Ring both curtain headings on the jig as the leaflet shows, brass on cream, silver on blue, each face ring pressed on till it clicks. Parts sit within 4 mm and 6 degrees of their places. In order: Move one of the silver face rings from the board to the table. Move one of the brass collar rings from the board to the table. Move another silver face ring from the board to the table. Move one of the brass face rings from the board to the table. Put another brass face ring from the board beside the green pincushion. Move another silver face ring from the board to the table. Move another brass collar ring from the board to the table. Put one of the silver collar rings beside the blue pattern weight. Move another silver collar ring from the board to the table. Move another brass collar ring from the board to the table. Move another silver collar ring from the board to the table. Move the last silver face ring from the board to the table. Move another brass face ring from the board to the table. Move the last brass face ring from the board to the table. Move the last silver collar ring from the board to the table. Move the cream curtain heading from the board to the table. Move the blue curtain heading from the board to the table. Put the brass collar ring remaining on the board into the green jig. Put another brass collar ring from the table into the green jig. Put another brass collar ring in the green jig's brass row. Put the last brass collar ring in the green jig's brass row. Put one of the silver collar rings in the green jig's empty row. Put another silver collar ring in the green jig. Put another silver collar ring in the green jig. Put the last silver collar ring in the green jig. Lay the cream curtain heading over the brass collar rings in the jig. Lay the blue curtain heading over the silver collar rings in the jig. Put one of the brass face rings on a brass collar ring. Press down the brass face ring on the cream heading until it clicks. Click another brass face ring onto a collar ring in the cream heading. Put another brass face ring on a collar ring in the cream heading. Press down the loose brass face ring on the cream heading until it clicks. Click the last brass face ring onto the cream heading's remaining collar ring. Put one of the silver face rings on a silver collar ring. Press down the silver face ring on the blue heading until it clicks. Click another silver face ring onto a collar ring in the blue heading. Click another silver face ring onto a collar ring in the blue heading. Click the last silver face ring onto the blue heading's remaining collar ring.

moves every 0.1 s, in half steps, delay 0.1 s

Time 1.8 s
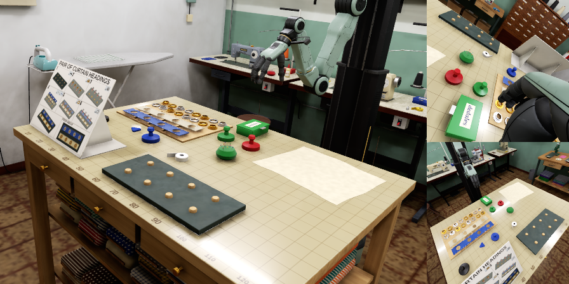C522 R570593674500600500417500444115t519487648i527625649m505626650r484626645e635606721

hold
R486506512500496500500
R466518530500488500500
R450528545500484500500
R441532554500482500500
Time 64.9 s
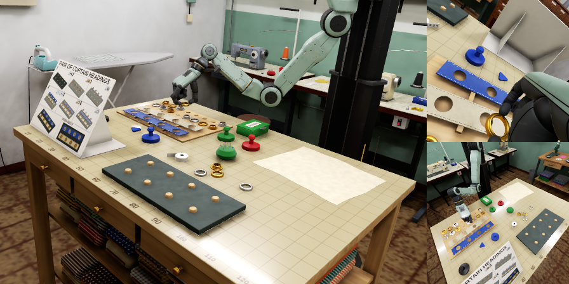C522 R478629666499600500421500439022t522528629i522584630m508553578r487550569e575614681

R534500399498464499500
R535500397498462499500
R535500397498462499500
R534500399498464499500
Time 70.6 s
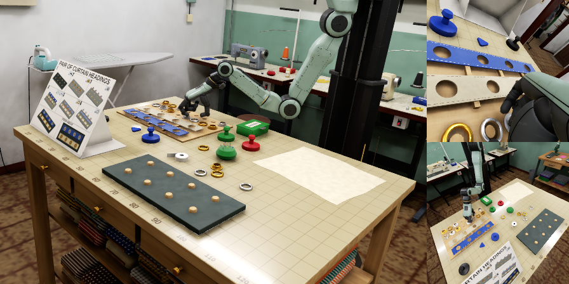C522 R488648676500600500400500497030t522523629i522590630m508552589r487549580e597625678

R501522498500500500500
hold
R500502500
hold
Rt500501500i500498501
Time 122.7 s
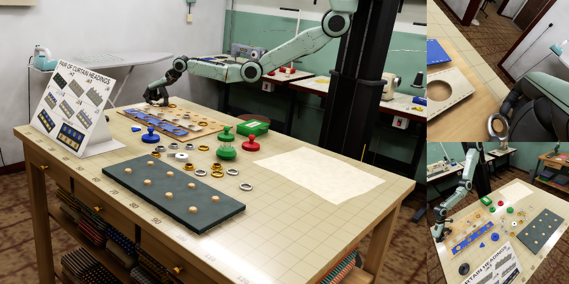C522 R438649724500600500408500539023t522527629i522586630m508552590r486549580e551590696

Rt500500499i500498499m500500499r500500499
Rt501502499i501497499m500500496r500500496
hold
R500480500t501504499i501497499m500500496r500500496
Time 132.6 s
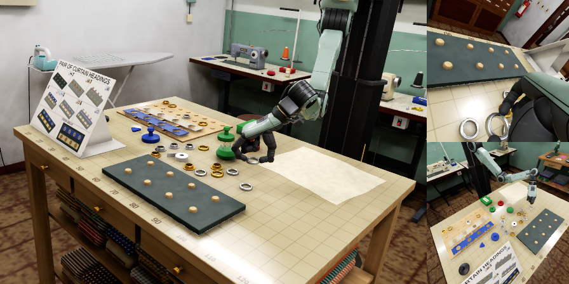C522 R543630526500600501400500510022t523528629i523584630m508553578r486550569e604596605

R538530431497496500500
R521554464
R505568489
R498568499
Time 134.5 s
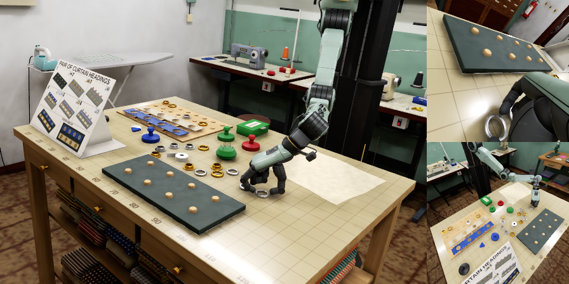C522 R548642517500600499400500508029t523523629i523589630m508553579r486550570e606593600

R483416540m500500507r500499507
R471446568m500500506r500499506
R460478589503502500500m500500504
R457496600m500500503
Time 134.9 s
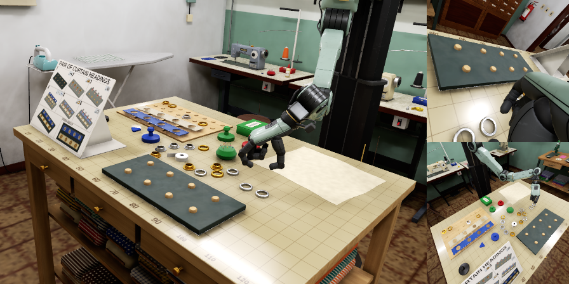C522 R543630530499600499400500508029t522523629i522590630m508552588r486548579e604600608

R456500601
R456502601r500500501
R456502601
R456502601
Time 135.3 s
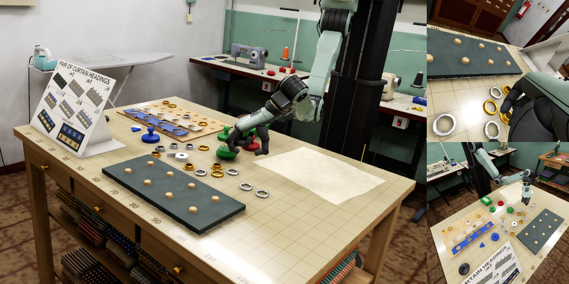C522 R534630550500600499400500508029t522523629i522590630m508552589r486548579e601610622

R455502599501502498500
R455500599
R457500600502502501500
R458500598502502501500
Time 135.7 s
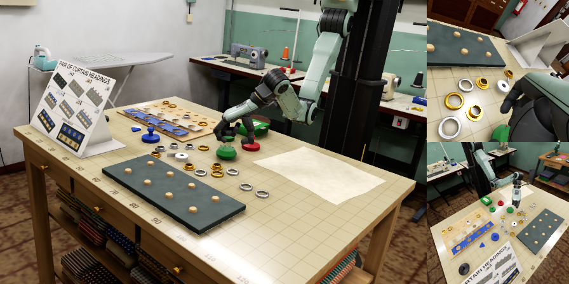C522 R525629572500600499400500509029t522523629i522590630m508552589r486548580e599617635

R457500600
R457500600
R457502597
R457500597502502501500
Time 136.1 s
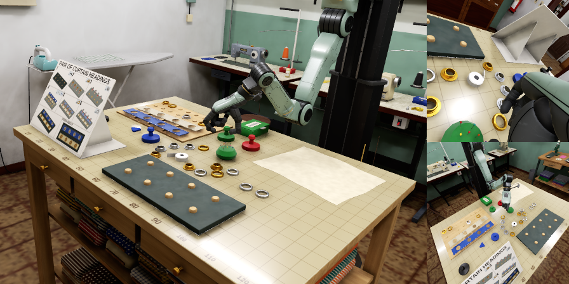C522 R514630597500600499400500510029t522523629i522590630m508552589r486548580e598621646

R458500598
R458500598
R458500598500502500500
R457500597
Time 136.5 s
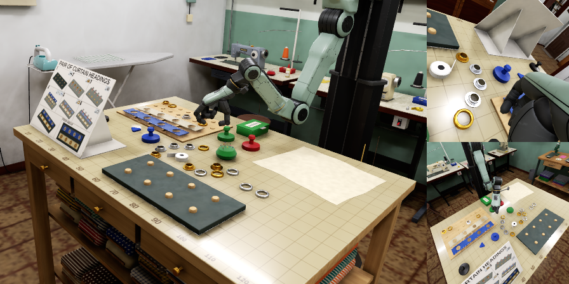C522 R506630616500600500401500510029t522523629i522590630m508552589r486548580e596622656

R457500600
R458500598
R458500598502502501500
R458500598
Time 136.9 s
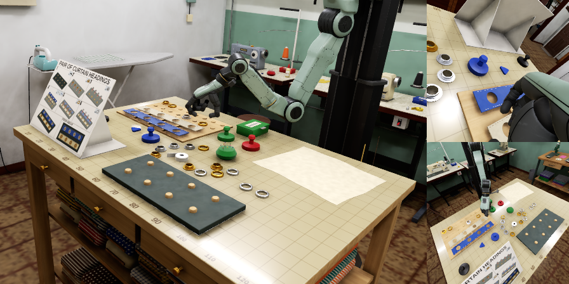C522 R496630639500600499401500511029t522523629i522590630m508552589r486548580e592622664

R457500597
R457498597
R457498597
R458500598502502501500
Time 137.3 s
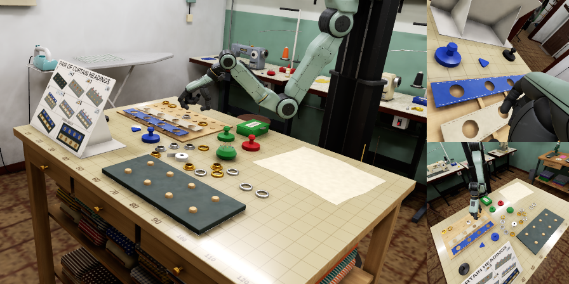C522 R486630661500600500401500511029t522523629i522590630m508552589r486548580e586621672

R458500598
R458500598
R458498598
R458500598
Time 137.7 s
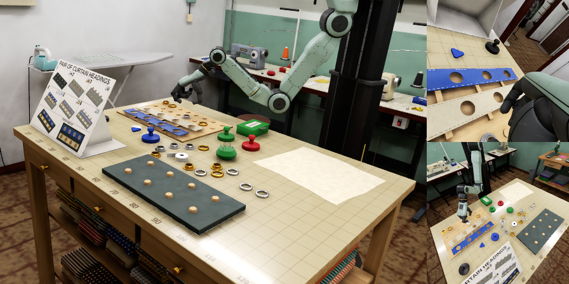C522 R476630686500600500401500512029t522523629i522590630m508552589r486548580e579617681

R457500597500502500500
R457502597
R458506598500502503500
R459516597
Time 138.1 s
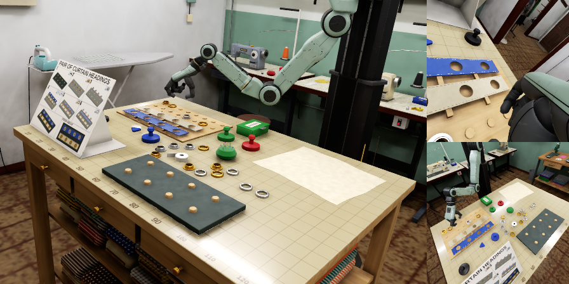C522 R467630705501600499401501513029t522523629i522590630m508552589r486548580e571610691

R461528591
R469534574502502501500
R476534554
R487520528
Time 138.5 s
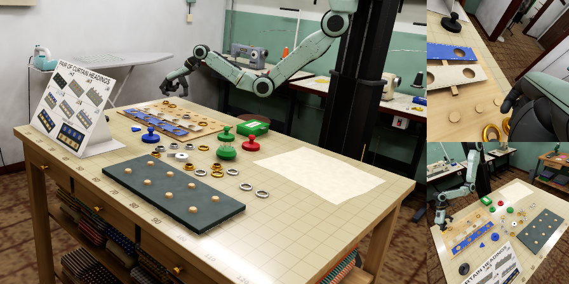C522 R459636724501600499401501514029t522523629i522590630m508552589r486548580e567605699

hold
R500500497
hold
R500504497
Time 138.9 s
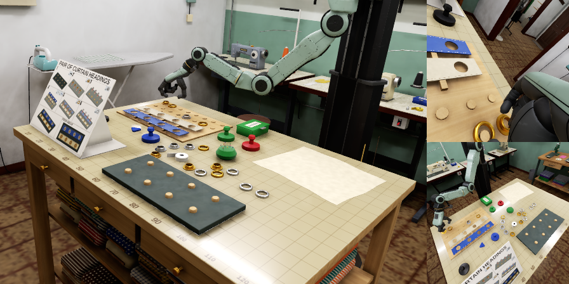C522 R458638726500600500401500514029t522523629i522590630m508552589r486548580e567605699

R500526497
R500550497
R500552497
R498540499
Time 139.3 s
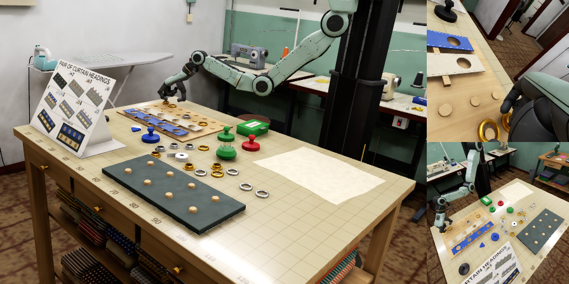C522 R458645726500600500401500514029t522523629i522590630m508552589r486548580e568606698

R500522500
hold
hold
Rt500503500i500497501
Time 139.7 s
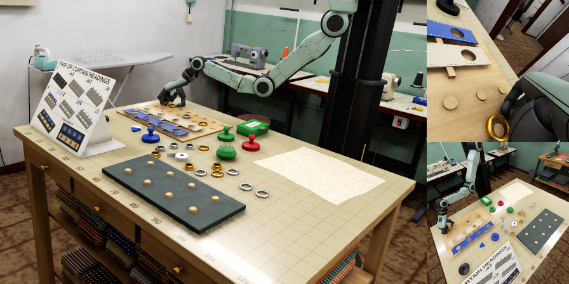C522 R458649726500600500401500514030t522523629i522590630m508552589r486548580e569607698

Rt500505500i500495501
hold
Rt500504500i500495500
Rt500503500i500495500
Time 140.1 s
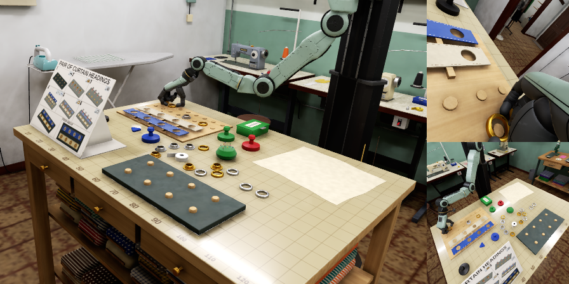C522 R458649726500600500401500514023t522527629i522585630m508552589r486548580e569607698

Rt500499500i500499500
R500504500t500501499i500498499m500500498r500501498
Rt501502499i501497499m500500496r500500496
R501484498t501504499i501496499
R501446498m500500496r500500496
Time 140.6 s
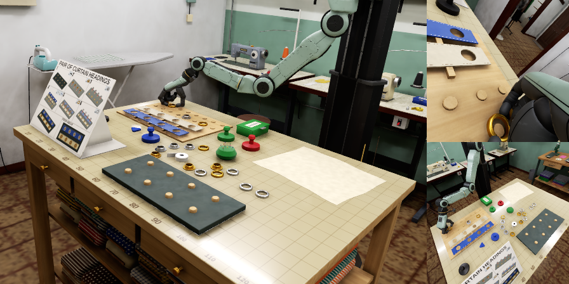C522 R458647725500600500401500514022t522527629i523584630m508553586r486548576e569607698

R504416488m500500496r500500497
R512412467t500504499m500500496r500500497
R522432439m500500496r500501497
R531466414500498500500m500500496r500501497
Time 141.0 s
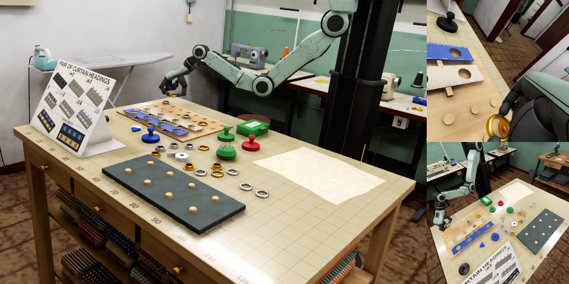C522 R461631718499600500401499514022t523527629i523584630m508553581r486549573e568607696

R536490400i500496499m500501497
R539500395r500501498
R539500395500498497500
R538502397
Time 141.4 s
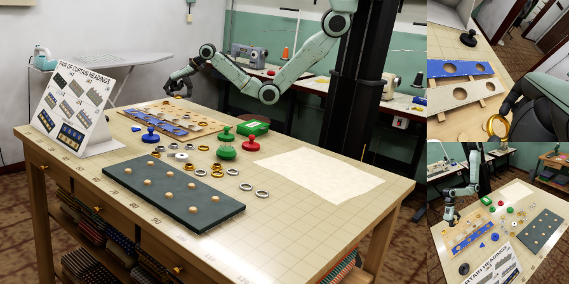C522 R470629693499600500401499513022t522528629i522584630m508554578r486550570e575614685

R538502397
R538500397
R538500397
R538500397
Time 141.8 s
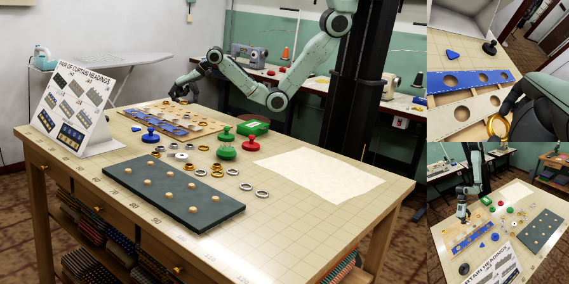C522 R477630673499600500401499513022t522528629i522584630m508554578r486550570e581618675

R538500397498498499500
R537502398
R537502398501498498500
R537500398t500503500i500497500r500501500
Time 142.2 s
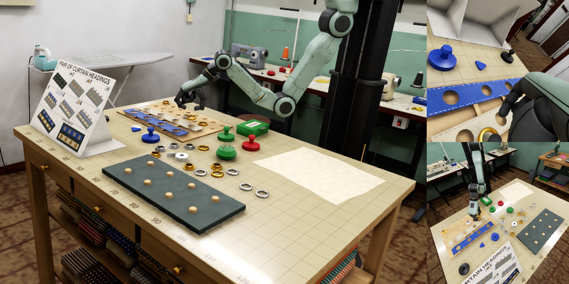C522 R487630647499600501401499512017t523531628i523580629m508554578r486550570e587620666

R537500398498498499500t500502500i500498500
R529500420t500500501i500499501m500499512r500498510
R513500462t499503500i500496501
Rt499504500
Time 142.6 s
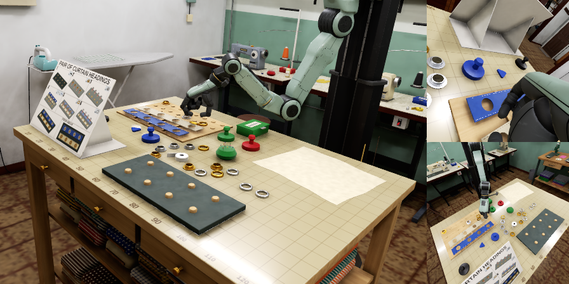C522 R492630633499600501401499511012t522533629i523577630m508552589r486548578e589621660

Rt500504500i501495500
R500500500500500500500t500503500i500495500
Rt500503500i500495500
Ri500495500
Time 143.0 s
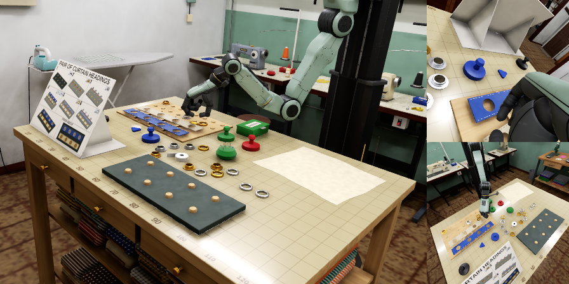C522 R492630633499600500401499511006t522537629i524572631m508552590r486548579e589621660

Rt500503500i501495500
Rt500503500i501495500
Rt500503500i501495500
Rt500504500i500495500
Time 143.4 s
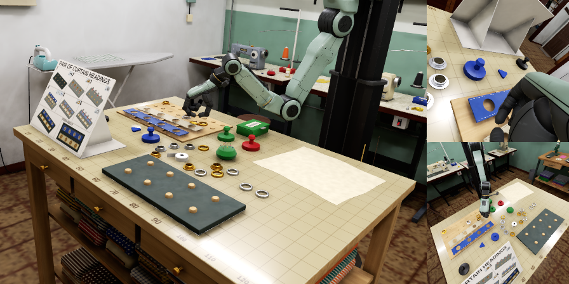C522 R492630633500600500401499511000t522541629i525566631m508553590r486548579e589621660

Rt500504500
R499500509500506500500t500499500i499508500
R498502523500518500500t500494500i498513500
R496504536500526500500t500490500i498515500
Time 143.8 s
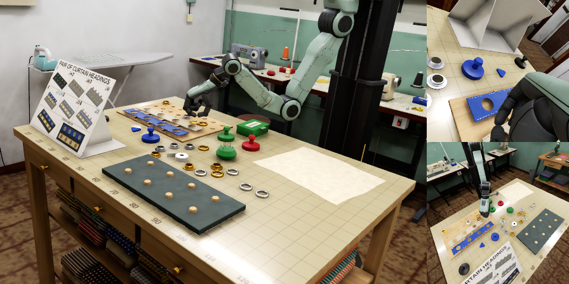C522 R491630637500600500402500520004t522539629i524573631m508553590r486548579e589621660

R495504544500532500500t500489501i498512500
R494502545500534500500t500489500i499511499
R494504545500534500500t500489500i499511499
R495508548500534500500t500492500
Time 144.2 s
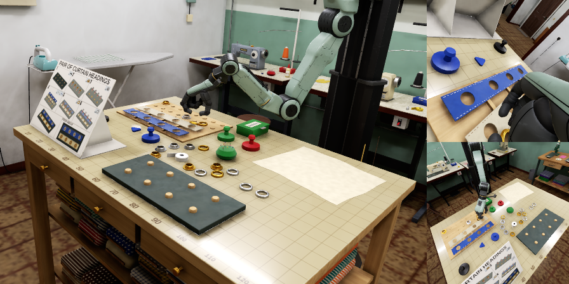C522 R490631647499600500411500545026t522526629i522588630m508553590r486548579e588620661

R493512554501534498500t500495500
R494514555501532498500
R494518552500526500500
R497516538500516500500
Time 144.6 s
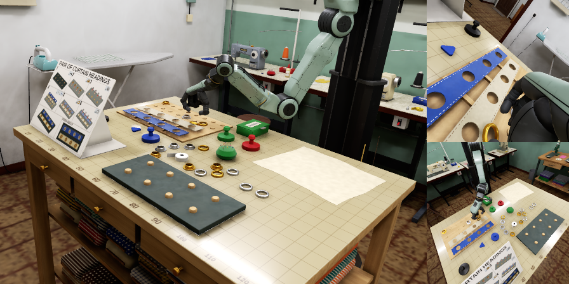C522 R489634658500600499422501562030t522523629i522590630m508553590r486548579e587620663

R500508517
hold
hold
R502504501495500506500
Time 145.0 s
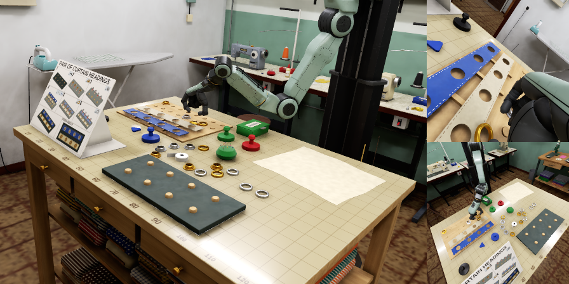C522 R489635660500600499423501564030t522522629i522590630m508553590r486548579e587620664

R504510505488500513500
R505512506484500515500
R506510505482500514500
R506512505482500514500
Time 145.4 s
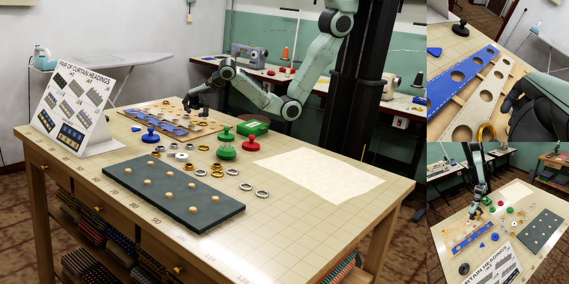C522 R489638660490599488423500564030t522522629i522590630m508553590r486548579e594624668

R505514506484500515500
R505514504484500515500
R505514504484500515500
R503520502485500514500
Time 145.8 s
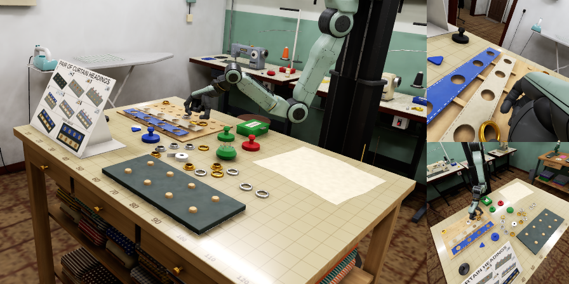C522 R490641661477594475423499564030t522522629i522590630m508553590r486548579e604627671

R500528497490500510500
R495530494494502505500
R493528493
R495516496
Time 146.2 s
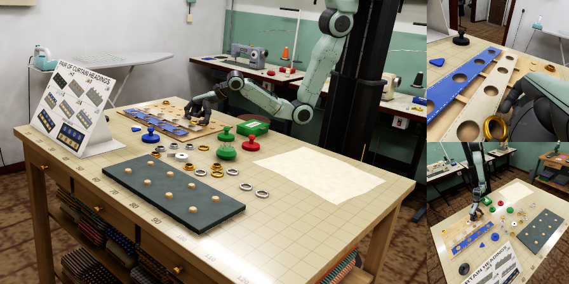C522 R489647660474592471424499565030t522522629i522590630m508553590r486548579e608628672

R498504499
Ri500500501
hold
Rt500502500i500498501
Rt500505500i500495500
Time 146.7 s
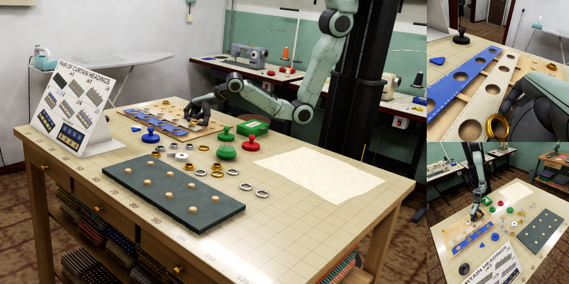C522 R489647660474592471424499565029t522523629i522589630m508553590r486548579e608628672

hold
Rt500504500i501495500
Rt500499500i501495500
Rt500499500i500500501
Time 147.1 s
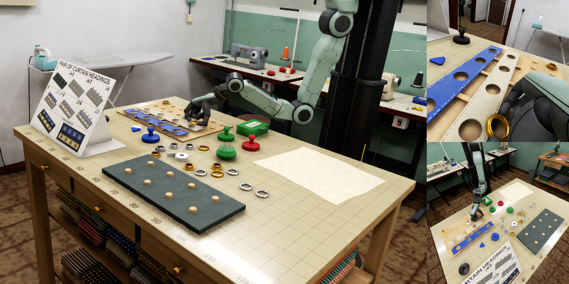C522 R489647659474592471424499565024t522525629i523583631m508553590r486548579e608628672

Rt500502499i500499499m500500499r500500499
Rt500505499i500498499m500499496r500500496
Rt500504499
Rt500504499i500496499m500500496r500500496
Rm500500496r500500497
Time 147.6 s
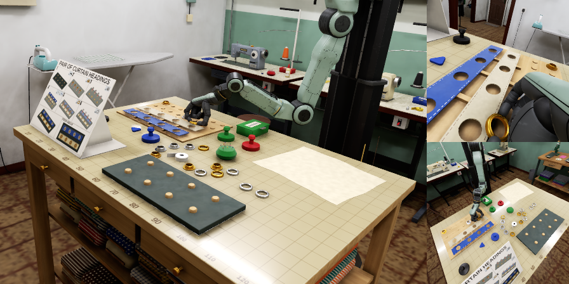C522 R489647659474592471424499565022t522527629i523584630m508552586r486549575e608628672

Rm500500496r500501497
Rm500500496r500501497
R500500500
R504488505m500500497r500501497
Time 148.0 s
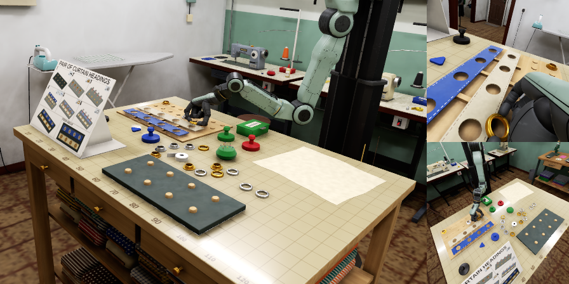C522 R489647659474592471424499565022t522527629i523584630m508552581r486550572e608628672

R506474509503498500500
R505464506509494494500m500501498r500501498
R502460501517490487500
R498462496522486484500
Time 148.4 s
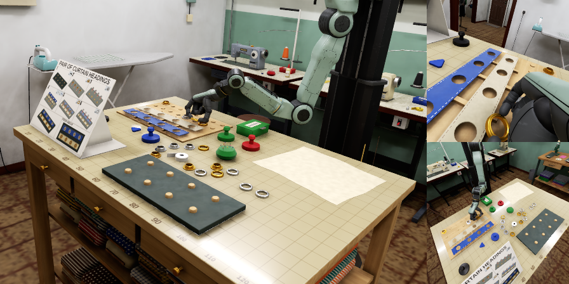C522 R490641661477594475422498562022t522527629i523584630m508553579r486551569e604627672

R495464494523484482500
R495464494524484480500
R496466495525484483500
R497472498521488485500
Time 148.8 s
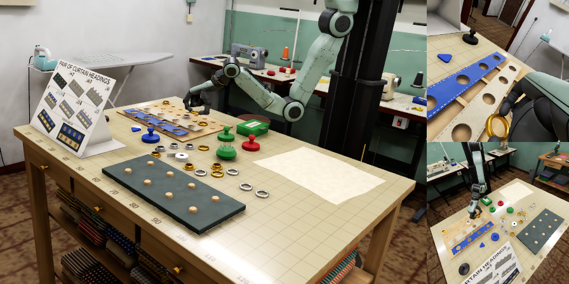C522 R490632661494600493414498551022t522527629i523584630m508553578r486551569e592623668

R497478498517490487500
R500488497
hold
hold
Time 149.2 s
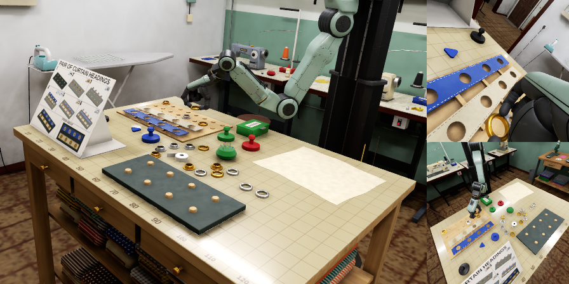C522 R490629660500600500412500547022t522527629i523584630m508553578r486551569e588621666

hold
R510500465500496500500
R521500426500492500500
R528500407501490498500
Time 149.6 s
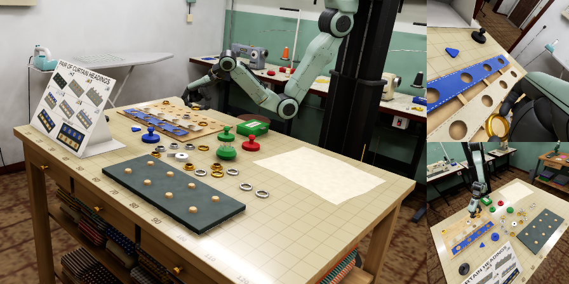C522 R491629655500600500411500545022t522527629i523584630m508553578r486551569e589621663

R531500399501488498500
R531500396500488500500
R531500399498488499500
R531500399498488499500
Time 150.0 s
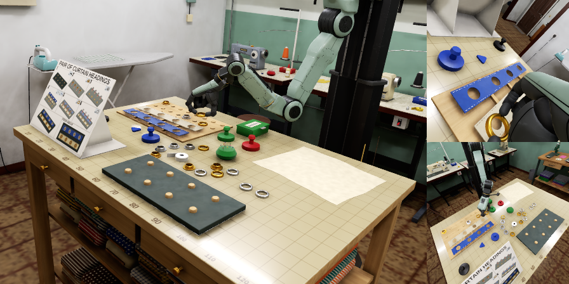C522 R498629633500600501407499537022t522527629i523584630m508553578r486551569e592621656

R530500398498488499500
R530500398498488499500
R531500399500488500500
R531500399500488500500
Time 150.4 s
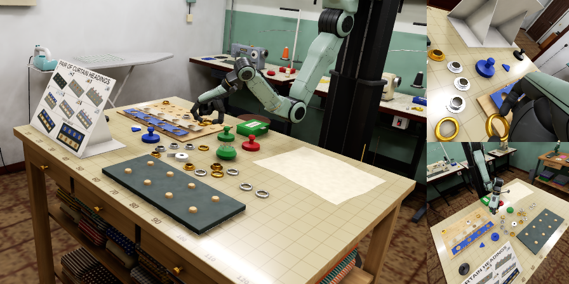C522 R505630610500600501404500529022t522527629i523584630m508553578r486551569e593619647

R531500399497488500500
R531500399497488500500
R530500398498486499500
R530500398498486499500
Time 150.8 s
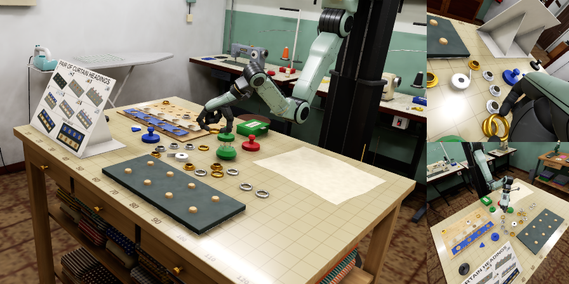C522 R513630584500600501402500518022t522527629i523584630m508553578r486551569e594616637

R531498399498488499500
R531498399498488499500
R531500399497488500500
R531500399497488500500
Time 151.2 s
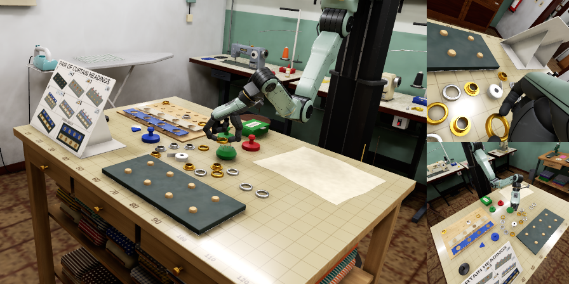C522 R519630564500600501401500510022t522527629i523584630m508553578r486551569e595610625

R531502399497488500500
R529510405497488500500
R526522417500490500500
R516546447500494500500
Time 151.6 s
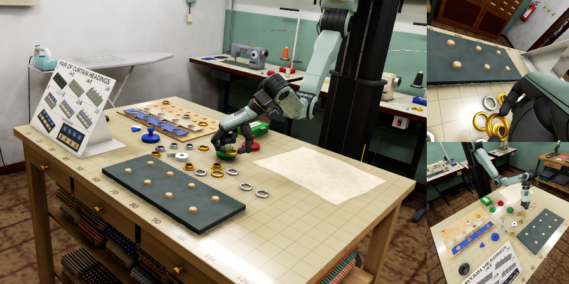C522 R526632540500600501400500501022t522527629i523584630m508553578r486551569e597603615

R505566479
R500570497
R498562503
R499550504497500500500
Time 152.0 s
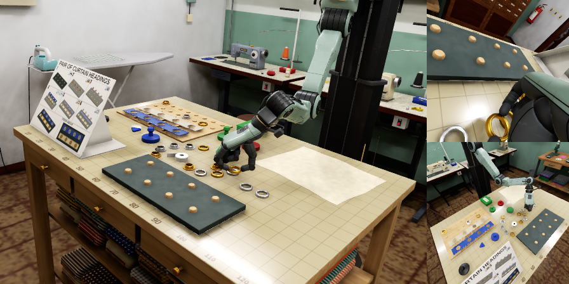C522 R527647537500600501400500500022t522527629i523584630m508553578r486551569e598604615

R499536502
R500516500
R499504502
hold
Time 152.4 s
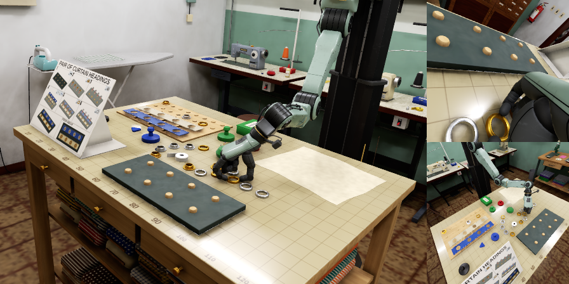C522 R527651537500600500400500499022t522527629i523584630m508553578r486551569e598605616

hold
Rt500502499i500497499
Rt500501500i500499500
R500500500t500499500i500501500
R500498500
Rt500498500i500501500
R500492500i500501500
R500460500t500497500i500503500
